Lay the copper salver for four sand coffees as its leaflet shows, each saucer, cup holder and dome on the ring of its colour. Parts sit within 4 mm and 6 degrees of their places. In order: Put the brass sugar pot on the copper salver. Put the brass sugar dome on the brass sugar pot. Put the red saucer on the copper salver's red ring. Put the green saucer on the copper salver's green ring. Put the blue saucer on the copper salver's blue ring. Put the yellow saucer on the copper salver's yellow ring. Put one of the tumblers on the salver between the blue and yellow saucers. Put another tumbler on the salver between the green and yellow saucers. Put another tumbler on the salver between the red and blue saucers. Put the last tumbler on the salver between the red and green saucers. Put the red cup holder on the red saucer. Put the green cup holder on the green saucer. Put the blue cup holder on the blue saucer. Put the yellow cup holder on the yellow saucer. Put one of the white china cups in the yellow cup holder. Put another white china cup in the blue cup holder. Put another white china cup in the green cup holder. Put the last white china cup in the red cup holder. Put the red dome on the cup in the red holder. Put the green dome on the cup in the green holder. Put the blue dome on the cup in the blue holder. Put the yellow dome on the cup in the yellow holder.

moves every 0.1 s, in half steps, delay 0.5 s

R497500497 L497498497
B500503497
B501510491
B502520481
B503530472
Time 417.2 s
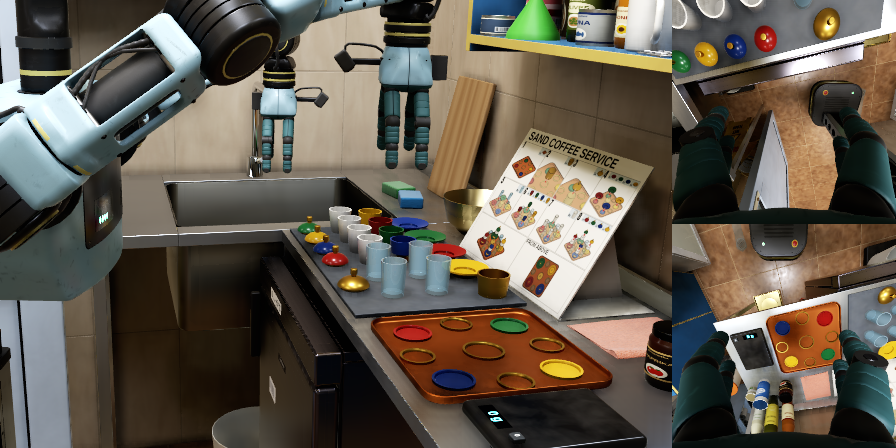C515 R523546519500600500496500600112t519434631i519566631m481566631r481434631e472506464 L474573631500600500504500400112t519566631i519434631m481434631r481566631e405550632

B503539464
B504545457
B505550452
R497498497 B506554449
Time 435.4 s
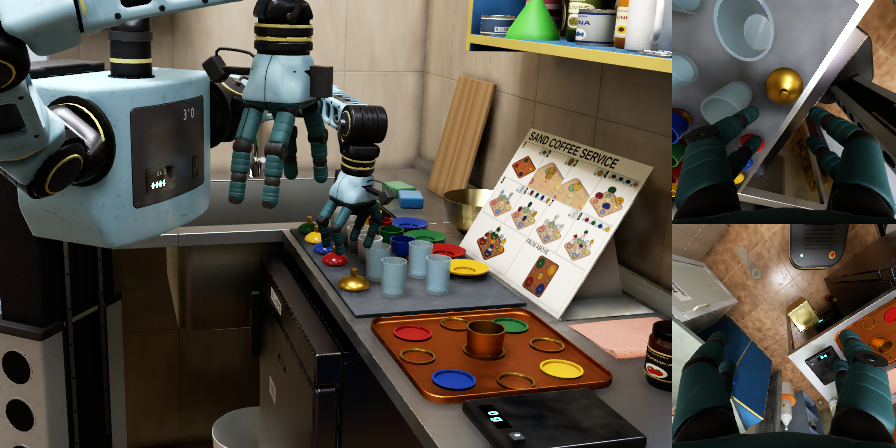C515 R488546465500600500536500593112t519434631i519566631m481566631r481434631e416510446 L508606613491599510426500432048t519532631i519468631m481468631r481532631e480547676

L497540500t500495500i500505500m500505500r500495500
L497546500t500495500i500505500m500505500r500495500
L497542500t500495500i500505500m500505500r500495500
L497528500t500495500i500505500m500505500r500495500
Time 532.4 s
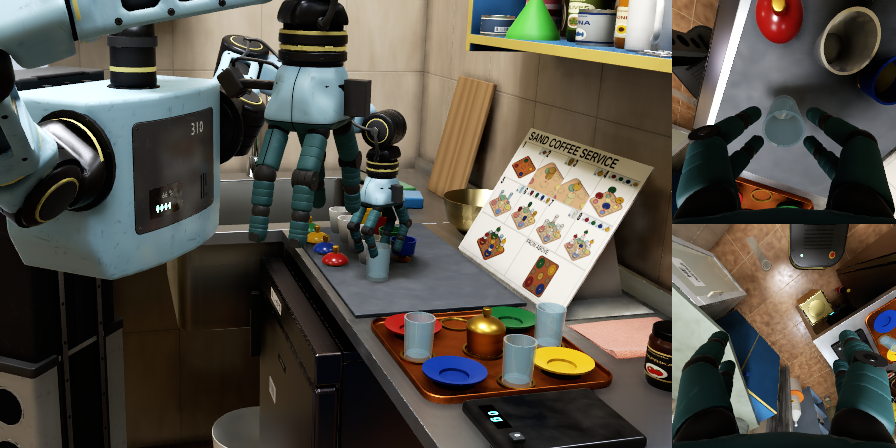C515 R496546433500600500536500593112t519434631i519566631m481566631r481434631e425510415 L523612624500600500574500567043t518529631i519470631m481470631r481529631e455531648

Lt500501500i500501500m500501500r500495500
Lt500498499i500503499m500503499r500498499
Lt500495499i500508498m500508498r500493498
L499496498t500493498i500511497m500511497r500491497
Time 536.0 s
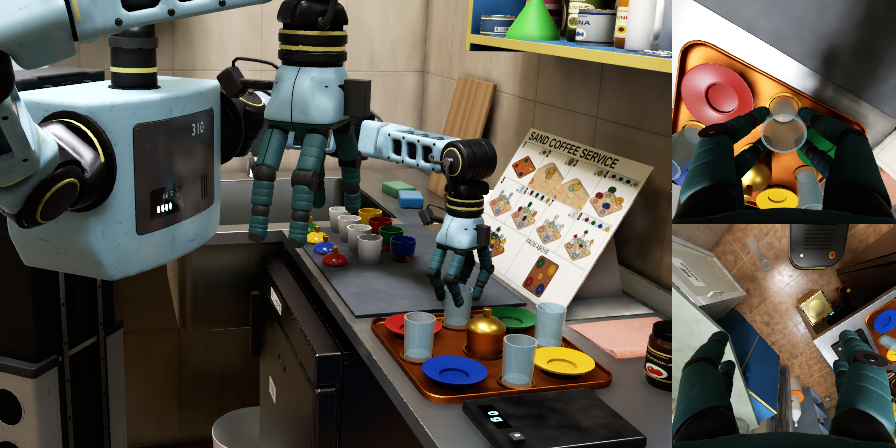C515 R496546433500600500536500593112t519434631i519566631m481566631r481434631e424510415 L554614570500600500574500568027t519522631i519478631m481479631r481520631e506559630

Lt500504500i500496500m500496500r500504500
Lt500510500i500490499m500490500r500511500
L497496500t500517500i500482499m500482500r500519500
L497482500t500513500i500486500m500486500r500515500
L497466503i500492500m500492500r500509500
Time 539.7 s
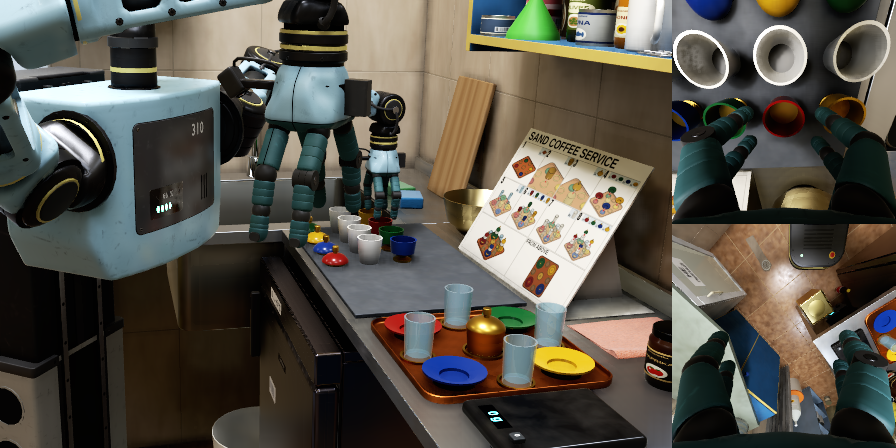C515 R496546433500600500536500593112t519434631i519566631m481566631r481434631e425510415 L527610690500600500479500598063t519540631i519460631m481461631r481540631e464536649

L497532500
L499538498t500495500i500505500r500495500
L499532498t500495500i500505500m500505500r500495500
L499522498t500495500i500505500m500505500r500495500
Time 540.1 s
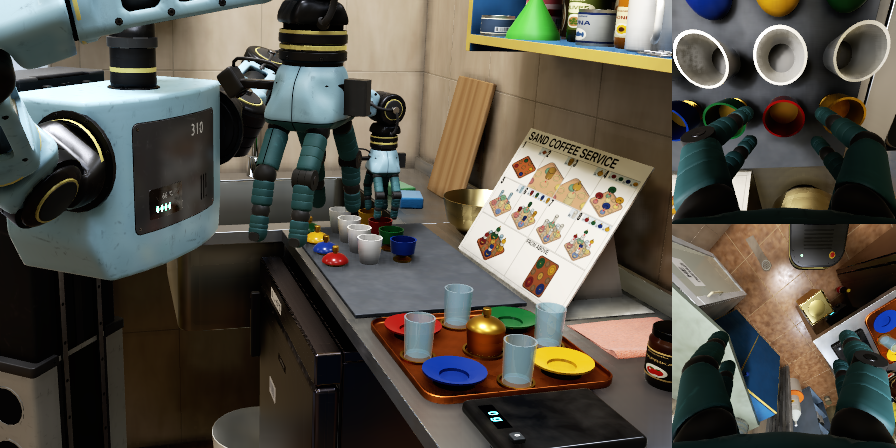C515 R496546433500600500536500593112t519434631i519566631m481566631r481434631e425510415 L527610690500600500479500598063t519540631i519460631m481461631r481540631e465536649

Lt500495500i500505500m500505500r500495500
L496504498t500495500i500505500m500505500r500495500
Lt500495500i500505500m500505500r500495500
Lt500495500i500505500m500506500r500495500
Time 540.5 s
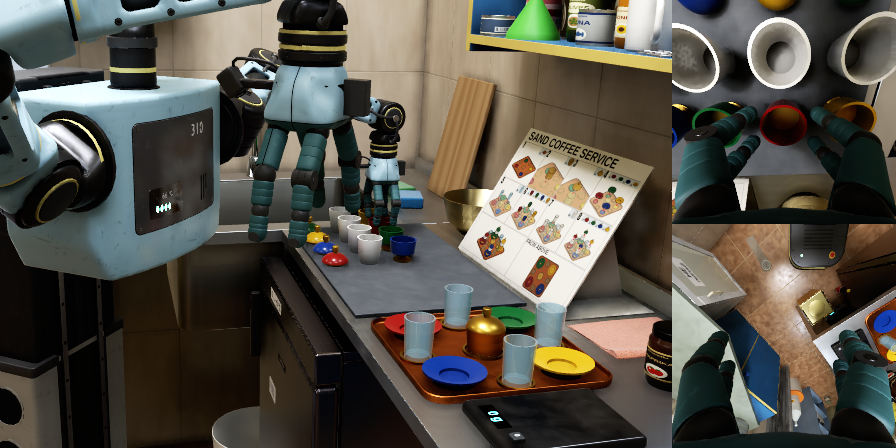C515 R496546433500600500536500593112t519434631i519566631m481566631r481434631e425510415 L527616690500600500479500598052t519534631i519466631m481466631r481535631e466538649

Lt500495500i500505500m500506500r500495500
Lt500501500i500501500m500506500r500495500
Lt500499499i500502499m500503499r500498499
Lt500495499i500508498m500507498r500494498
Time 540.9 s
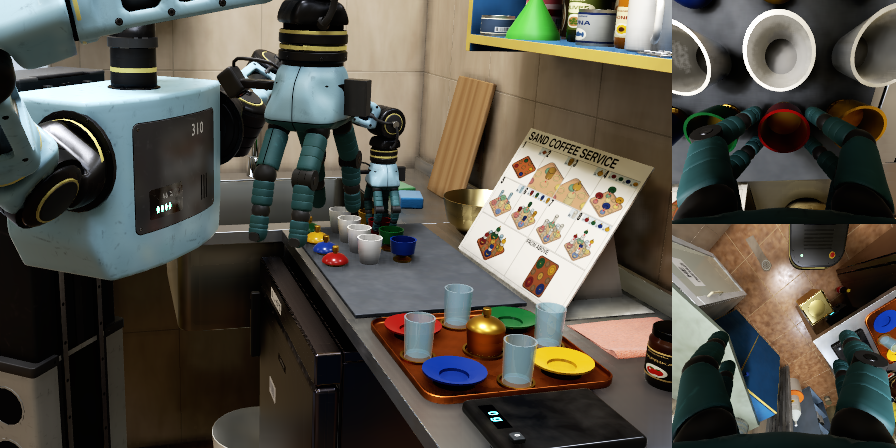C515 R496546433500600500536500593112t519434631i519566631m481566631r481434631e425510415 L527617690500600500479500598040t519528631i519471631m481471631r481529631e466538649

L497494500t500492498i500511497m500510497r500490497
L497480500i500510498
L499462498
L498436494
L499416483500502500500
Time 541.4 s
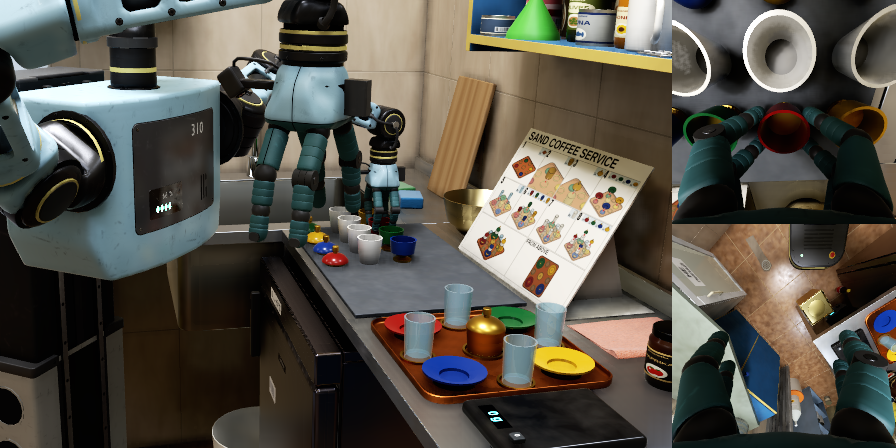C515 R496546433500600500536500593112t519434631i519566631m481566631r481434631e425510415 L527617690500600500479500598037t519527631i519473631m481474632r481526631e467538649

L500418450500508500500e463474497
L502436412500516500500t500493499i500512497m500512497r500489498
L503462382500522500500t500492498i500513496m500513496r500488497
L503480367498526501500i500514496m500514496r500487497
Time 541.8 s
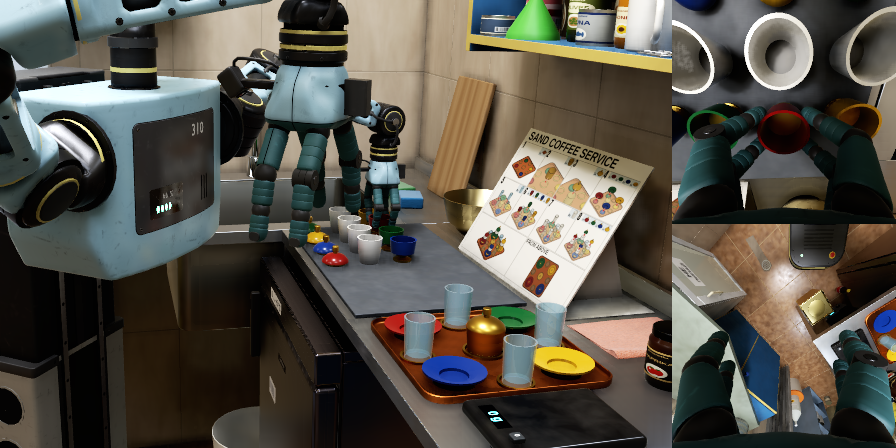C515 R496546433500600500536500593112t519434631i519566631m481566631r481434631e425510415 L527614690500600500479500598035t519525630i519474631m481475631r481525631e465536649

L505492360497528500500
L505498357497528500500i500513497e482490497
L505500357497528500500e492498499
L502500357497528500500
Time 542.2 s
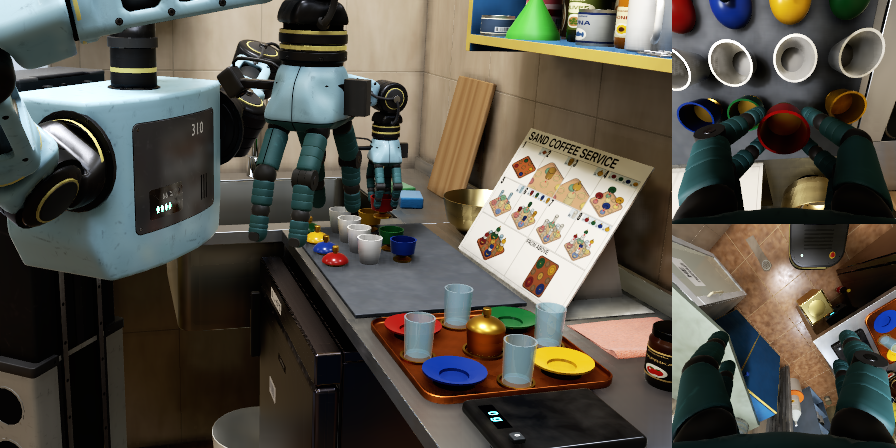C515 R496546433500600500536500593112t519434631i519566631m481566631r481434631e425510415 L528601681500600501484499599034t519525631i519474631m481475631r481525631e458531648

L502500357497528500500
L504500356497526500500
L505500357497526503500
L505500357497528503500e548522507
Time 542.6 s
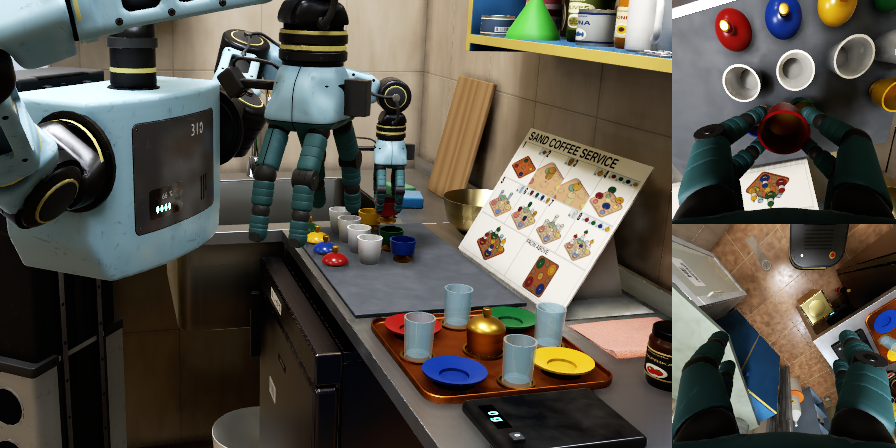C515 R496546433500600500536500593112t519434631i519566631m481566631r481434631e425510415 L529600657500600502500498600034t519525630i519475631m481476631r481525631e455528647

L505500357497528500500e559530505
L505500357497528500500e571538503
L504500358497528500500e584544497
L504502358497528500500
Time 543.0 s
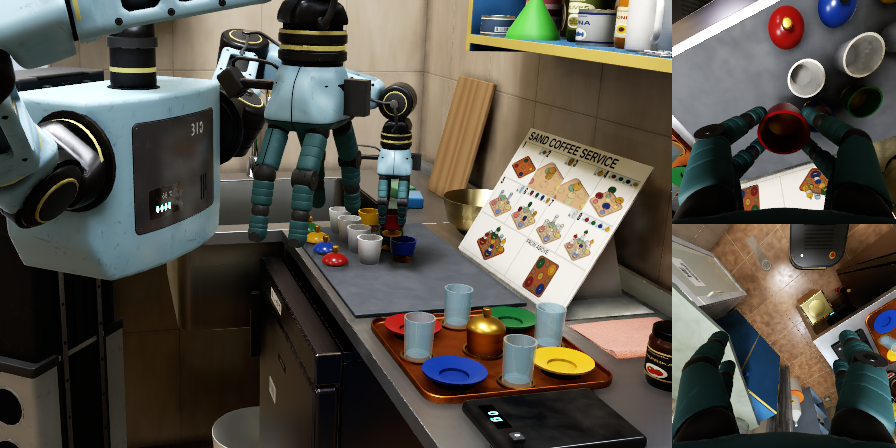C515 R496546433500600500536500593112t519434631i519566631m481566631r481434631e425510415 L530600633501600501516499599034t519525630i519475631m481476631r481525631e458528647

L504502358497526500500
L504504358497526500500
L504508358500526500500
L503516361499526498500
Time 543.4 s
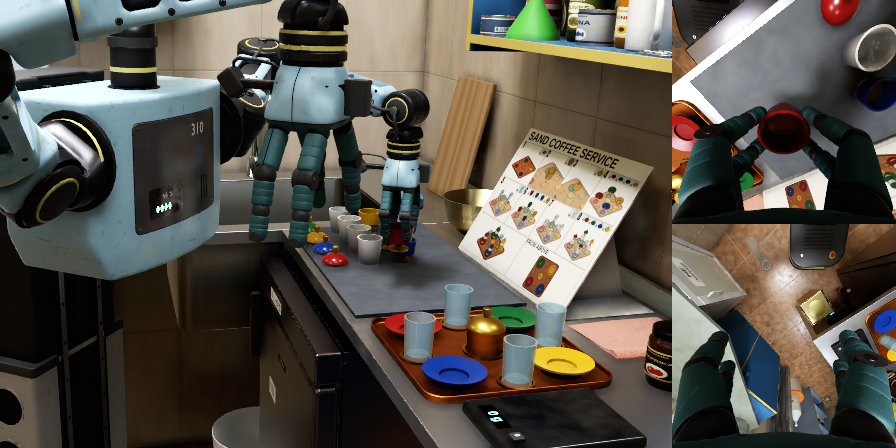C515 R496546433500600500536500593112t519434631i519566631m481566631r481434631e425510415 L532600609500600501532499595034t519525630i519475631m481476631r481525631e469534648

L504530371499526498500
L503542385497522500500
L500550419498516501500
L498550452
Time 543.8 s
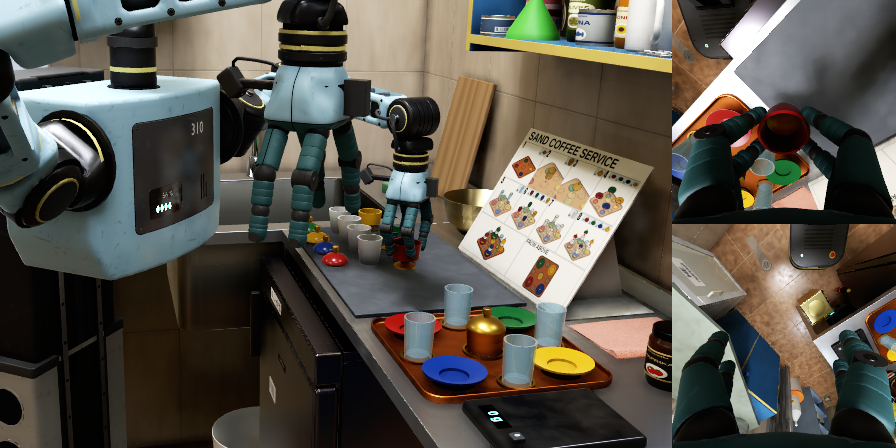C515 R496546433500600500536500593112t519434631i519566631m481566631r481434631e424510415 L533601585500600501546500589034t519525630i519475631m481476631r481525631e489546644

L499534480499504498500
L498516494
L497504500
Lt499495499i501509498m501509498r501492498
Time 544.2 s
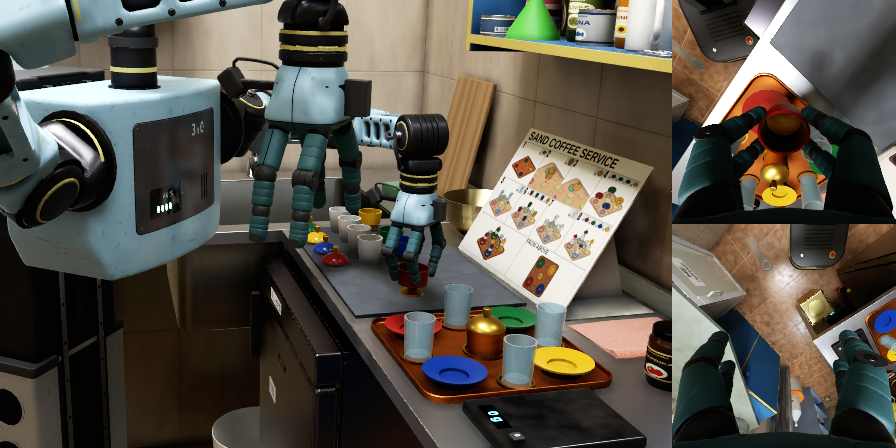C515 R496546433500600500536500593112t519434631i519566631m481566631r481434631e424510415 L535606563500600501559500581034t519525630i519475631m481476631r481525631e505560632

Li501509498m501509498r501492498
Li501509498m501509498
Li501509498
hold
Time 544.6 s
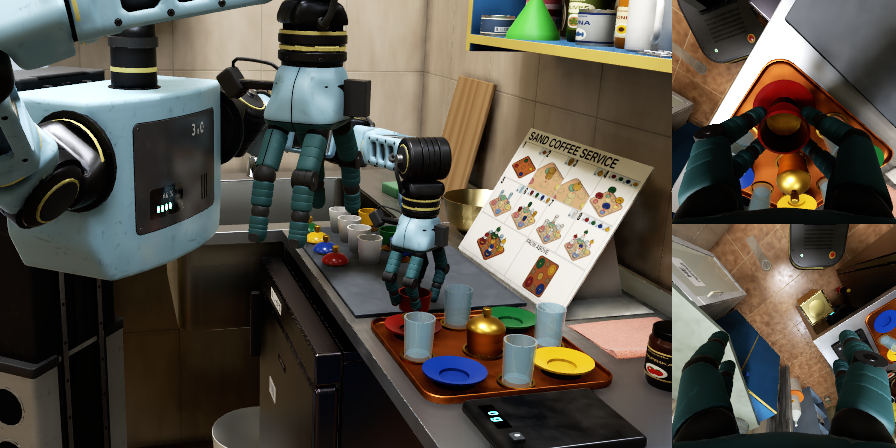C515 R496546433500600500536500593112t519434631i519566631m481566631r481434631e424510414 L535612559500600500561500579034t519525630i519475631m481476631r481525631e506563630

L498498504
hold
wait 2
L499514498
L499526498
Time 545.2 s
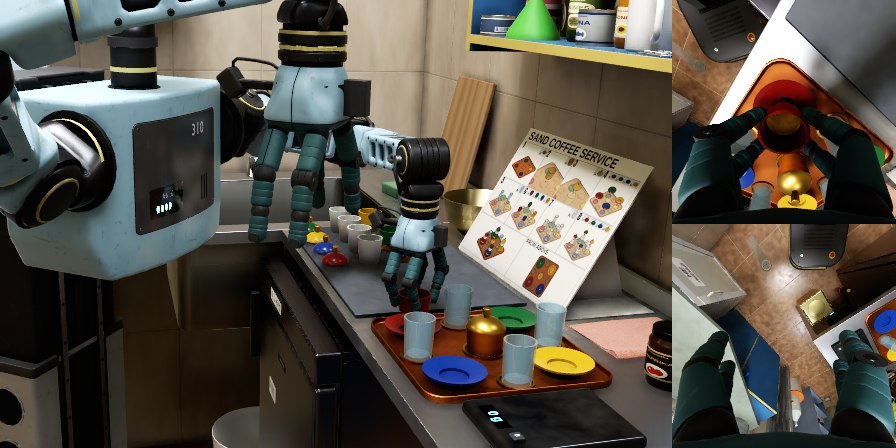C515 R496546433500600500536500593112t519434631i519566631m481566631r481434631e424510414 L535612559500600500561500579034t519525631i519474631m481475631r481525631e506562630

L499530498
L499522498
hold
L497504500
hold
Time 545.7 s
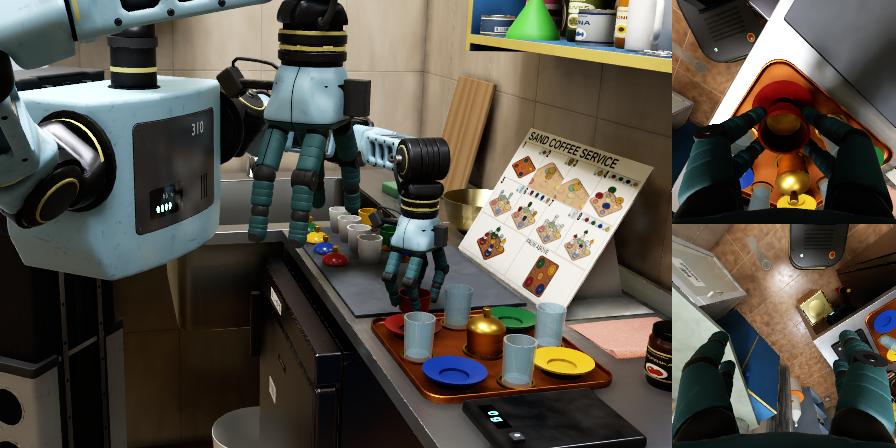C515 R496546433500600500536500593112t519434631i519566631m481566631r481434631e424510414 L535613559500600500561500579034t519525631i519474631m481475631r481525631e505563630

hold
Lt500496499i500507498m500507498r500494498
L498500501500498500500t500499500i500502500m500502500r500498500
Lt500501500i500499500m500499500r500501500
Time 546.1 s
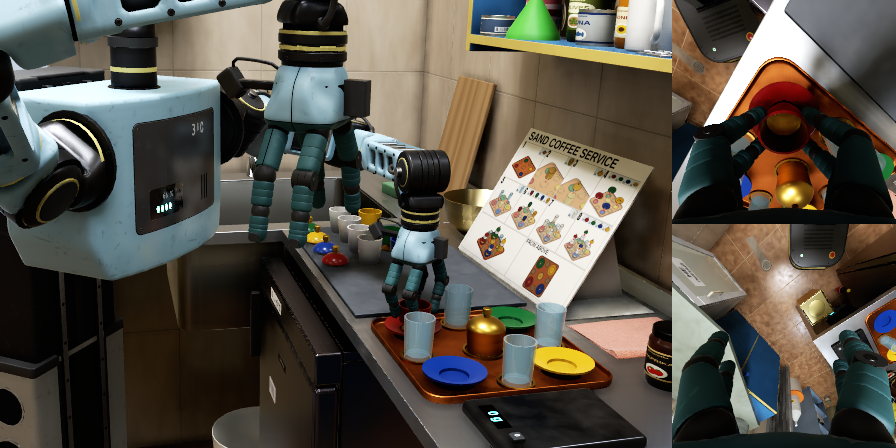C515 R496546433500600500536500593112t519434631i519566631m481566631r481434631e424510414 L535617559500600500561500579034t519525631i519474631m481475631r481525631e505564630

Lt500503500i500497500m500497500r500503500
Lt500505500i500495500m500495500r500505500
L498496501t500515500i500486500m500485500r500515500
L498482501t500512500i500488500m500487500r500512500
L498466504500502500500t500507500i500492500m500491500
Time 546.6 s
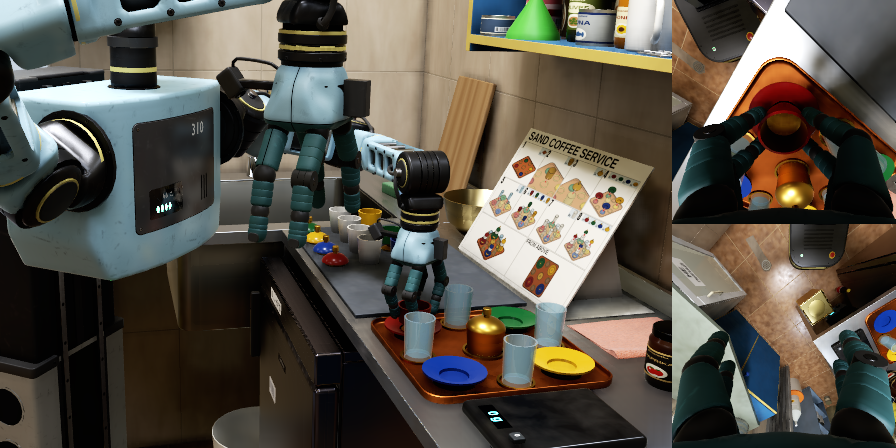C515 R496546433500600500536500593112t519434631i519566631m481566631r481434631e424510414 L535617559500600500560500580036t519526631i519473631m481474631r481526631e505564630

L498446523500498500500
L496436548500492500500m500499500
L497442583500482500500
L495460612500476500500
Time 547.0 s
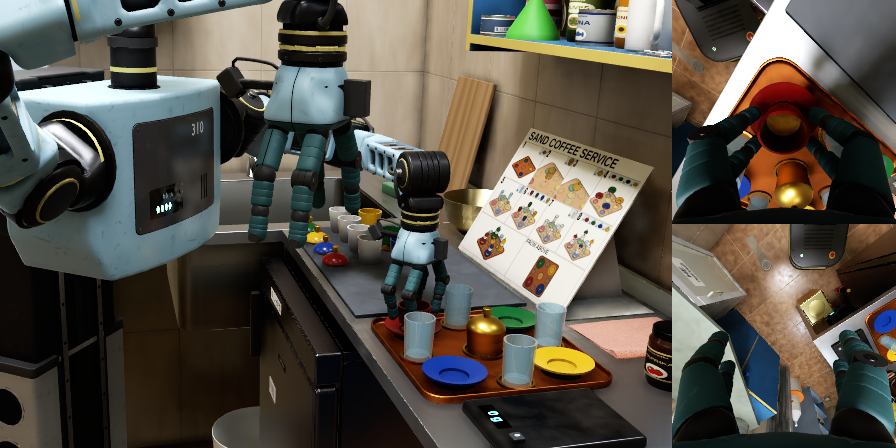C515 R496546433500600500536500593112t519434631i519566631m481566631r481434631e424510414 L535617559500600500560500580059t519538631i519463631m481463632r481537631e505564630

L495478630500470500500
L494490636500470500500
L495494637501470502500e396420544
L497496636501470502500e400428530
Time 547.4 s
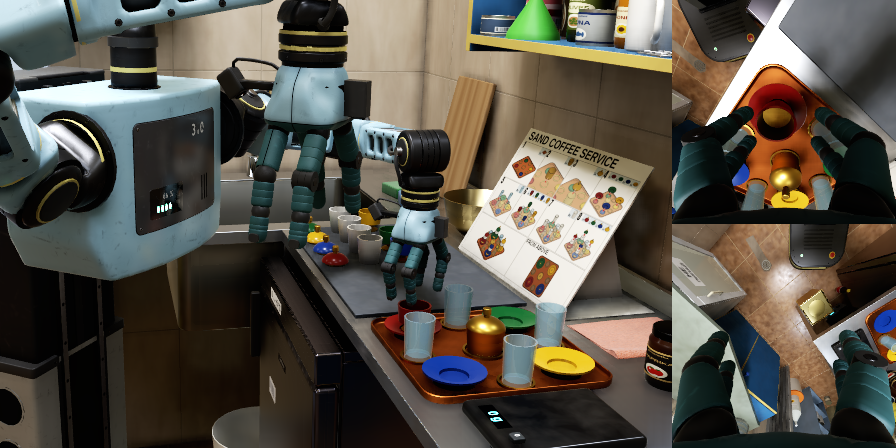C515 R496546433500600500536500593112t519434631i519566631m481566631r481434631e424510414 L535607566500600500557500582063t519540631i519460631m481460632r481540631e501558635

L497498636501468502500e406438519
L495500637502468499500e418450509
L495498637502470499500e427458504
L495498637502470499500
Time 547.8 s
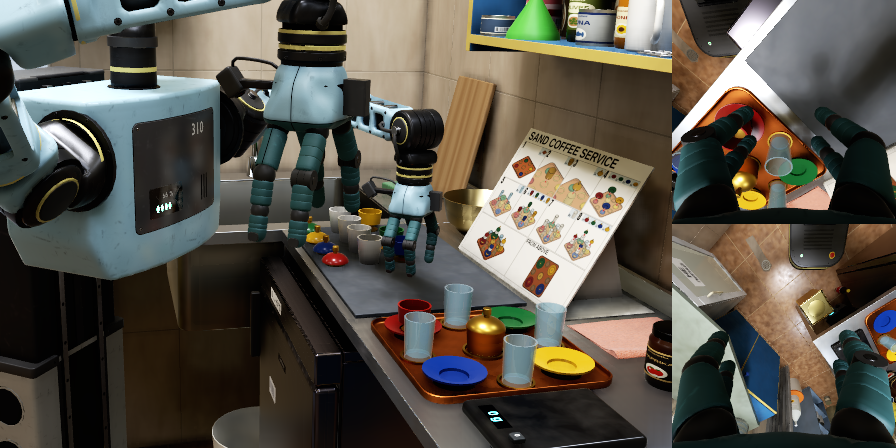C515 R496546433500600500536500593112t519434631i519566631m481566631r481434631e424510414 L534605589500600499542500591063t519540631i519460631m481460632r481540631e483542646

L494498636503470500500
L494498636503470500500
L495498637503470500500
L495498637502470499500e480494498
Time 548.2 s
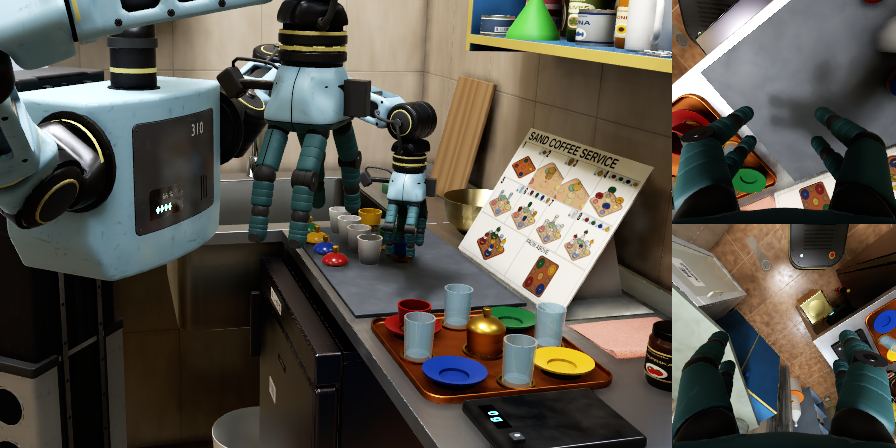C515 R496546433500600500536500593112t519434631i519566631m481566631r481434631e424510415 L534604612500600499524501597063t519540631i519460631m481460632r481540631e468532648

L494498636502468499500e490504501
L494500636503468500500e500510503
L495508630503470500500
L496516619503474500500
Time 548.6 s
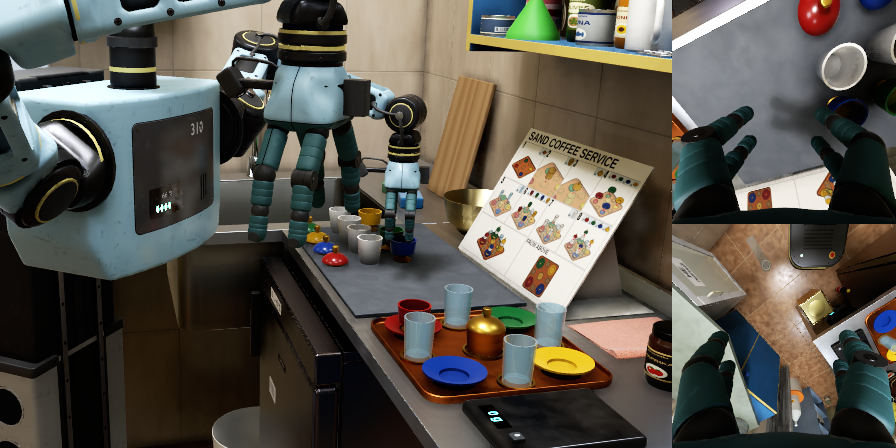C515 R496546433500600500536500593112t519434631i519566631m481566631r481434631e424510415 L533604636500600499507501600063t519540631i519460631m481460632r481540631e460528647

L497526589503480500500
L496530558503486500500
L496524527
hold
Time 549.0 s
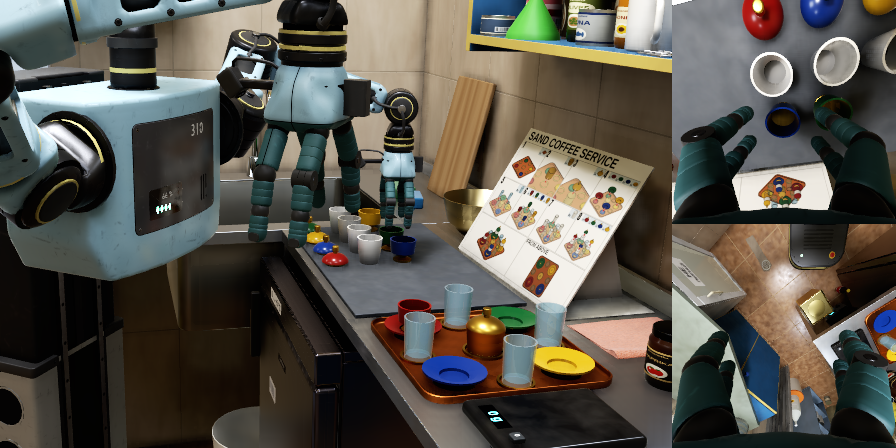C515 R496546433500600500536500593112t519434631i519566631m481566631r481434631e424510415 L532605659500600499488501599063t519540631i519460631m481460632r481540631e459529648

hold
L499498498
L499498498
hold
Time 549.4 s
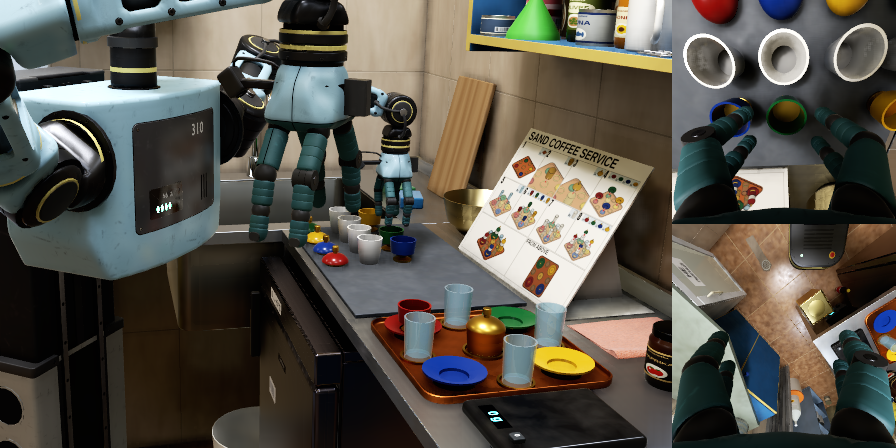C515 R496546433500600500536500593112t519434631i519566631m481566631r481434631e425510415 L532609672500600500478500598063t519540631i519460631m481460632r481540631e462531648

hold
hold
L497498497
hold
L497498497
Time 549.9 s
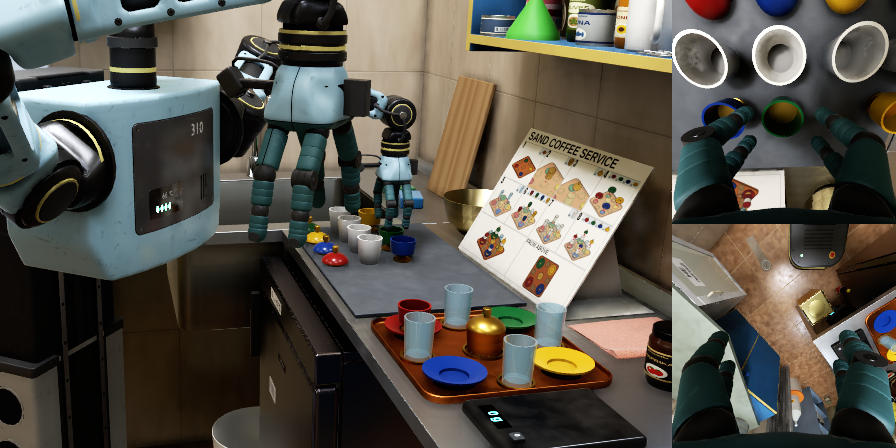C515 R496546433500600500536500593112t519434631i519566631m481566631r481434631e425510415 L532610672500600500478500598063t519540631i519460631m481460632r481540631e463531648

L497498497
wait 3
L497514500t500495500i500505500m500504500r500495500
L497530500
L497538500t500495500i500505500m500504500r500495500
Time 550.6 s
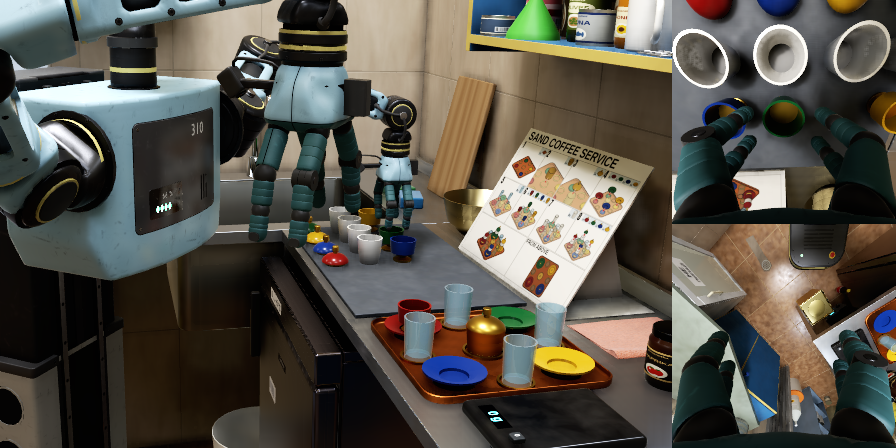C515 R496546433500600500536500593112t519434631i519566631m481566631r481434631e425510415 L532610671500600500478500598063t519540631i519460631m481460632r481540631e463531648

L499532498t500495500i500505500m500505500r500495500
L499522498t500495500i500505500m500505500r500495500
L499512498t500495500i500505500m500505500r500495500
Lt500495500i500505500m500505500r500495500
Lt500495500i500505500m500505500r500495500
